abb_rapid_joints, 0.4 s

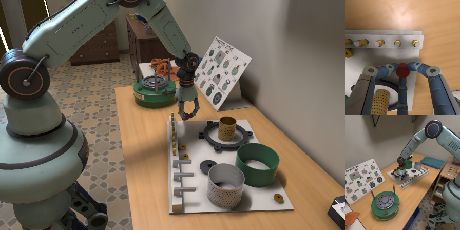R joints -15 47 94 -2 34 -30, 517 141 70, 0 0 -100, 68 73 0, 23, tips 0 -19 146, 18 10 146, -16 9 145. Torso joints 315. Base. Camera 228 -729 644, 21 82 -53, 97 -26 -1
MoveAbsJ [-15.0,47.1,94.0,-2.4,34.1,-30.4], vmax, fine, tool0;
g_MoveTo 22.8;
Set_thumb [0.0,-19.2,145.5];
Set_index [17.6,10.2,145.5];
Set_middle [-16.1,9.4,145.4];
Set_torso [314.7];
Set_base [0.0,0.0,0.0];

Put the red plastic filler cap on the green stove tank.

MoveAbsJ [-18.5,37.0,96.4,-2.5,42.0,-36.8], vmax, fine, tool0;
g_MoveTo 7.7;
Set_thumb [0.0,-1.3,136.6];
Set_index [-5.5,-2.9,131.5];
Set_middle [5.9,-3.7,131.4];
Set_base [-0.2,0.1,0.0];
